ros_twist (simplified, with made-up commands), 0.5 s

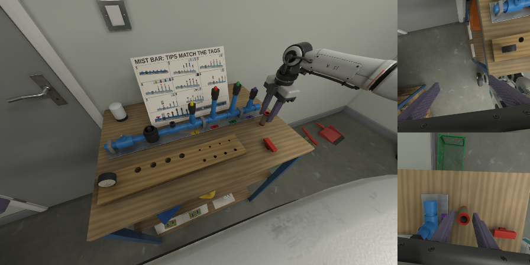R 488 -467 55, 0 0 -100, -100 7 0, 46. L 320 385 189, 0 0 -100, 0 -100 0, 128. Base. Head -18 49. Camera 144 -24 467, 63 -21 -75, -31 -95 0

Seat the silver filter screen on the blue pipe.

right_twist: {linear: {x: 0.000, y: 0.002, z: 0.024}, angular: {x: 0.00, y: 0.00, z: 0.00}}
right_gripper: {position: 0.000}
left_twist: {linear: {x: 0.000, y: 0.000, z: 0.000}, angular: {x: 0.00, y: 0.00, z: 0.00}}
left_gripper: {position: 0.128}
cmd_vel: {linear: {x: 0.000, y: 0.000}, angular: {z: 0.000}}
head: {pan: 0.00, tilt: 0.00}
